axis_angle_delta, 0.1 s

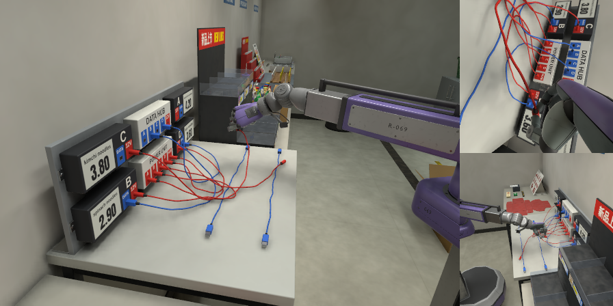R 512 -588 988, 26 -75 -61, 92 39 -8, 0, tips 17 36 104, 19 58 104, 7 33 70, -8 29 64, -17 31 57. Base. Camera 758 489 1354, -19 -90 -39, -98 20 2

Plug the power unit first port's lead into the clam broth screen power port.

position: 2.7 -0.1 1.6; rotation: 0.07 -0.04 1.00 10.6; gripper: 0.0; thumb: 0.0 0.4 -0.3; index: 0.1 -0.6 -0.3; middle: 0.0 0.0 0.0; ring: 0.0 0.0 -0.1; little: 0.1 0.0 0.1
base: 0.0 0.0 0.0
